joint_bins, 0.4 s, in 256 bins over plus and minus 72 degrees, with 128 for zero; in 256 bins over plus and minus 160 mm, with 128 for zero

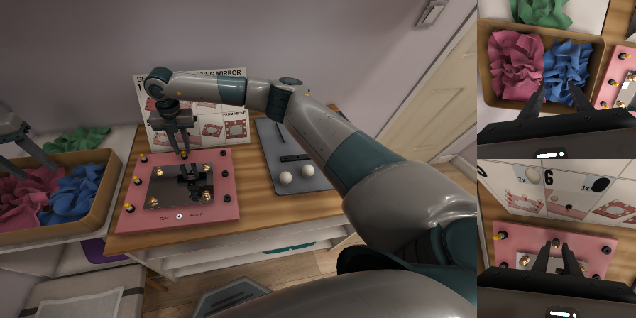R joints 82 10 -82 80 -99 95 -99, 649 20 69, 0 0 -100, -20 -98 0, 29. L joints 82 57 -71 96 87 -103 44, 611 413 155, 0 0 -100, 12 -99 0, 60. Torso joints 651. Base. Head -19 49. Camera 130 -23 572, 62 -21 -76, -33 -95 0

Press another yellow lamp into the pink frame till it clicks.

130 145 131 147 133 132 130 59 128 128 128 128 128 128 128 119 128 128 128 128 128 128
